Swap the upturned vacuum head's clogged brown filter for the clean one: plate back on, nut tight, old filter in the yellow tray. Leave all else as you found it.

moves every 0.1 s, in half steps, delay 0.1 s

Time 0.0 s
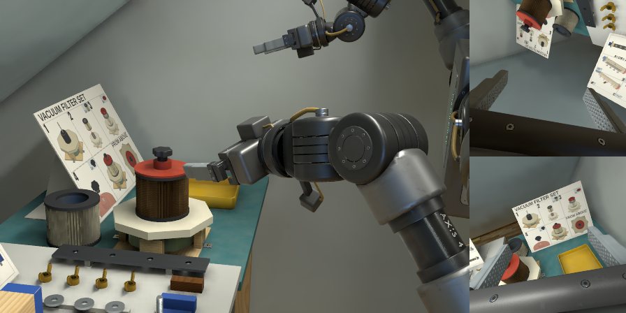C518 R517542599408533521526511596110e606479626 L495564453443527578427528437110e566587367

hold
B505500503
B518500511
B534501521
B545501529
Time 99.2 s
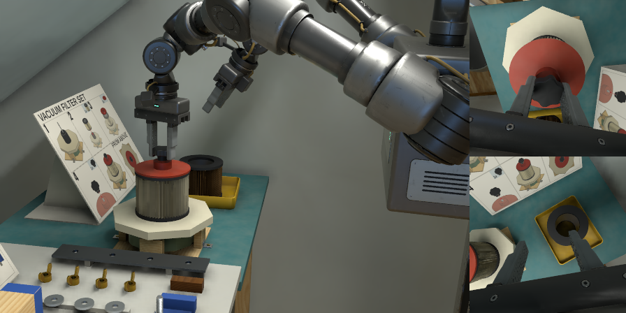C518 R489580604450584522540500591061e551496635 L464595547500600500420500560035e504511497

L500500503500536500500
hold
L500500503500502500500
hold
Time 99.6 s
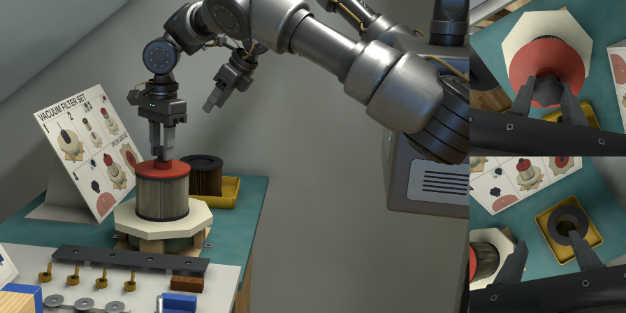C518 R489580604450584522540500591061e551496635 L464595547500600500431500573035e504510497

L500500503500500500519
hold
hold
hold
L500500497500494500500
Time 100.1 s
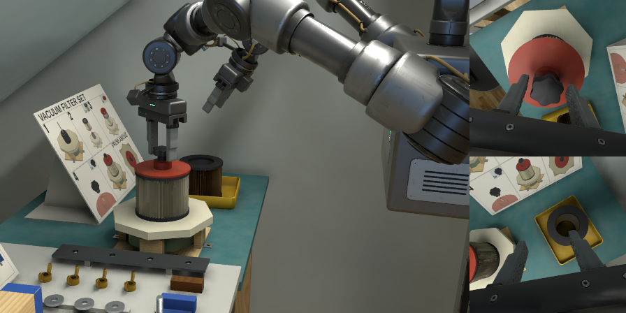C518 R489580604450584522541500591061e551496635 L464595548500600500431500573054e504511498

L500500497500464500500e491514495
L500500500500430500500
L500500500500402500500
L500500500500390500500
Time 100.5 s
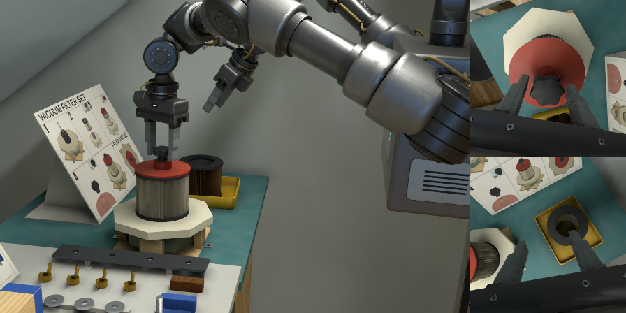C518 R489580604450584522541500591061e551496635 L464595548500600500411500546054e502514497

L501500498500384500500e493518499
L501500498500382500500e497506500
L500500500500384500500e500502500
L500500500500384500500e500500500
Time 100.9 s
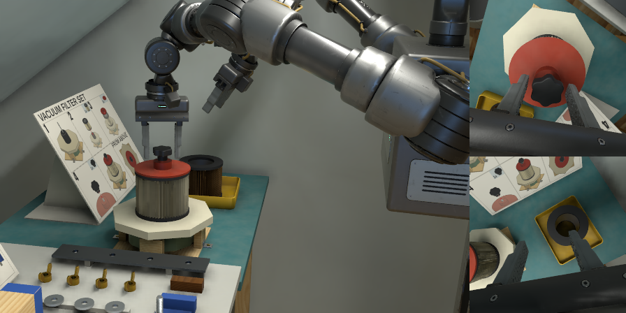C518 R489580604450584522540500591061e551496635 L464595547500600500406500467054e501516497

L502500501500382500500e502500501
L500498500500382500500e500500500
L500500500500384500500e500500500
L501500498500382500500e500498503
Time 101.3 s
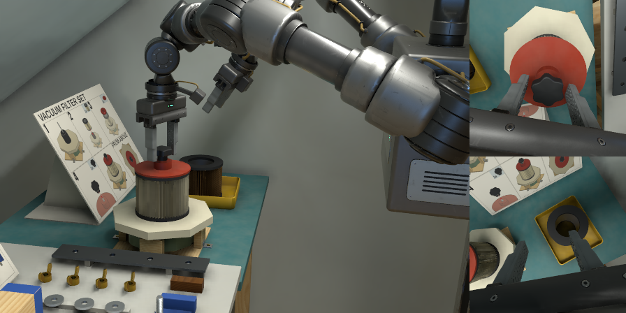C518 R489580604450584522540500591061e551496635 L464595548500600500462500408054e501516497

L501500498500382500500e500498503
L500498500500382500500e500500500
L500500500500382500500e500502503
L500500500500382500500e502498501
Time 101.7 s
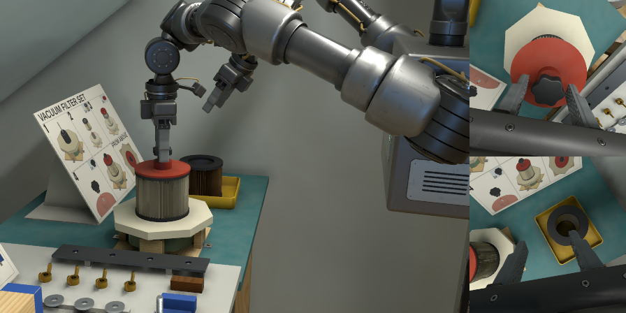C518 R489580604450584522540500591061e551496635 L464595547500600500552500414054e501516497

L500500500500382500500e502498501
L500498500500384500500e500500500
L501500498500382500500e498502499
L501500498500384500500e498500499
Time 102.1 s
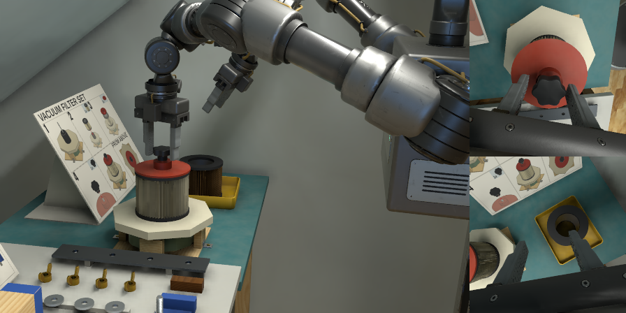C518 R489580604450584522540500591061e551496635 L464595547500600500598500481054e501516497

L500500500500382500500e498504499
L500500500501382498500e498500499
L500500500501382498500e500498500
L501498498500384500500e500498500
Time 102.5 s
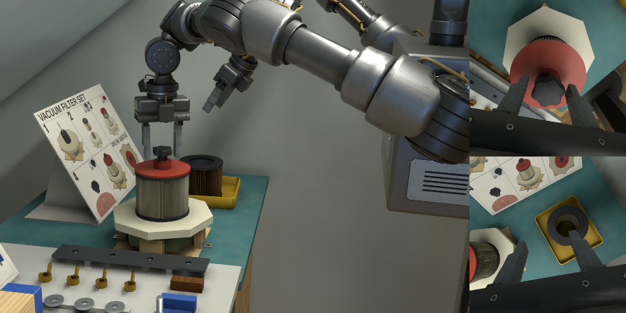C518 R489580604450584522540500591061e551496635 L464595547500600500586500551054e501516497

L500500500500392500500
L500500500500408500500e499504502
L500500500500446500500
L501500498500480500500
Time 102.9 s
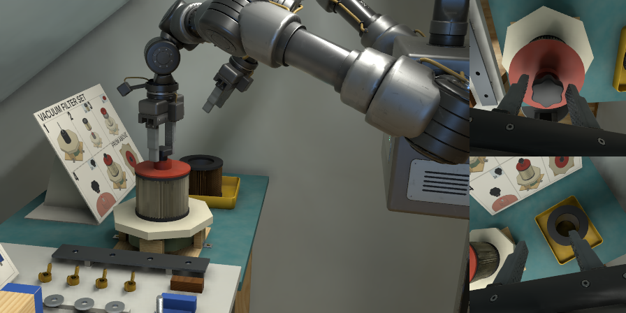C518 R489580604450584522540500591061e551496635 L464595547500600500532500595054e501517497

hold
hold
hold
L500500500500500500460
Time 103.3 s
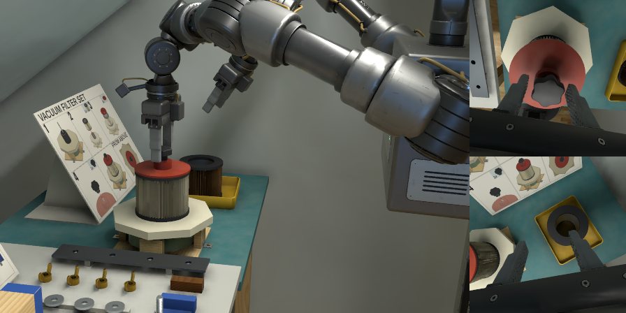C518 R489580604450584522540500591061e551496635 L464595547500600500528500596054e501517497

L500500500500500500460
L500500500500500500460
hold
L500500500500500500460
hold
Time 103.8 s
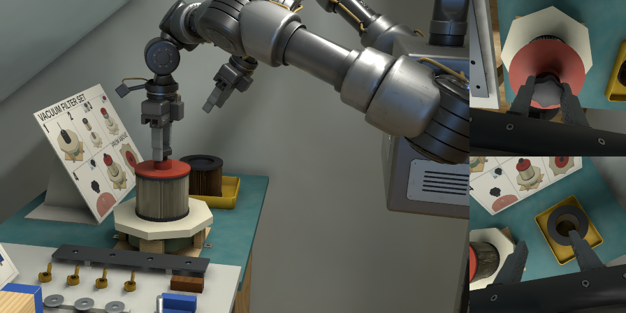C518 R489580604450584522540500591061e551496635 L464595547500600500528500596035e501517497

L500500500500520500500
L500500500500554500500
L500500500500584500500
L500500500500604500500e513472501
